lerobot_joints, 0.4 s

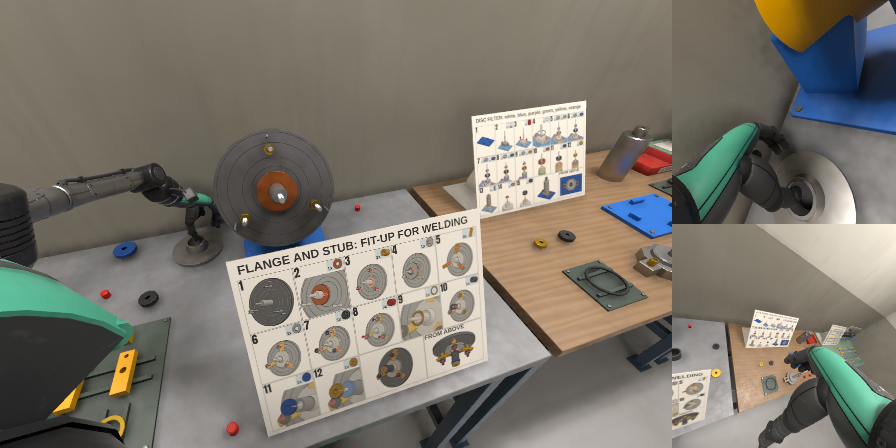R joints 126 35 -72 81 -95 106 -136, 473 -151 594, 0 0 -100, 100 0 0, 96, tips 15 -12 123, 21 106 124, 4 106 125, -13 107 122, -28 104 102. L joints 62 71 -84 49 114 -41 -31, 471 627 35, -13 -1 -99, -99 -4 13, 56, tips 15 -12 124, 24 -82 125, 6 -82 125, -10 -40 66, -21 -39 60. Torso joints 364. Base. Head 26 39. Camera 89 37 565, 68 33 -65, 43 -90 -1
{"right_j1.pos": 125.6, "right_j2.pos": 35.2, "right_j3.pos": -71.9, "right_j4.pos": 80.7, "right_j5.pos": -95.2, "right_j6.pos": 105.8, "right_j7.pos": -135.6, "right_grip.pos": 100, "right_thumb_x.pos": 14.9, "right_thumb_y.pos": -12.0, "right_thumb_z.pos": 123.1, "right_index_x.pos": 21.1, "right_index_y.pos": 105.6, "right_index_z.pos": 124.2, "right_middle_x.pos": 3.9, "right_middle_y.pos": 106.3, "right_middle_z.pos": 125.3, "right_ring_x.pos": -12.5, "right_ring_y.pos": 106.7, "right_ring_z.pos": 121.6, "right_little_x.pos": -28.1, "right_little_y.pos": 104.4, "right_little_z.pos": 102.2, "left_j1.pos": 62.2, "left_j2.pos": 71.2, "left_j3.pos": -84.0, "left_j4.pos": 49.2, "left_j5.pos": 113.8, "left_j6.pos": -40.8, "left_j7.pos": -31.4, "left_grip.pos": 58, "left_thumb_x.pos": 15.2, "left_thumb_y.pos": -11.5, "left_thumb_z.pos": 124.2, "left_index_x.pos": 24.0, "left_index_y.pos": -82.5, "left_index_z.pos": 125.0, "left_middle_x.pos": 6.2, "left_middle_y.pos": -82.2, "left_middle_z.pos": 124.9, "left_ring_x.pos": -10.0, "left_ring_y.pos": -39.9, "left_ring_z.pos": 66.2, "left_little_x.pos": -21.0, "left_little_y.pos": -39.1, "left_little_z.pos": 59.7, "t1.pos": 363.7, "forward.pos": 0.0, "left.pos": 0.0, "turn_left.pos": 0.0, "pan.pos": 25.6, "tilt.pos": 39.2}

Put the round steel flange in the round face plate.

{"right_j1.pos": 125.5, "right_j2.pos": 35.2, "right_j3.pos": -71.9, "right_j4.pos": 80.7, "right_j5.pos": -95.2, "right_j6.pos": 105.7, "right_j7.pos": -135.6, "right_grip.pos": 100, "right_thumb_x.pos": 14.9, "right_thumb_y.pos": -12.0, "right_thumb_z.pos": 123.1, "right_index_x.pos": 21.1, "right_index_y.pos": 105.6, "right_index_z.pos": 124.3, "right_middle_x.pos": 3.9, "right_middle_y.pos": 106.3, "right_middle_z.pos": 125.3, "right_ring_x.pos": -12.6, "right_ring_y.pos": 106.7, "right_ring_z.pos": 121.6, "right_little_x.pos": -28.2, "right_little_y.pos": 104.3, "right_little_z.pos": 102.2, "left_j1.pos": 60.1, "left_j2.pos": 67.6, "left_j3.pos": -85.3, "left_j4.pos": 44.1, "left_j5.pos": 118.5, "left_j6.pos": -38.5, "left_j7.pos": -35.7, "left_grip.pos": 58, "left_thumb_x.pos": 14.6, "left_thumb_y.pos": -11.8, "left_thumb_z.pos": 124.2, "left_index_x.pos": 24.0, "left_index_y.pos": -82.0, "left_index_z.pos": 125.0, "left_middle_x.pos": 6.2, "left_middle_y.pos": -82.1, "left_middle_z.pos": 124.9, "left_ring_x.pos": -10.0, "left_ring_y.pos": -39.9, "left_ring_z.pos": 66.2, "left_little_x.pos": -20.6, "left_little_y.pos": -39.1, "left_little_z.pos": 59.8, "t1.pos": 363.8, "forward.pos": 0.0, "left.pos": 0.0, "turn_left.pos": 0.0, "pan.pos": 25.6, "tilt.pos": 39.2}
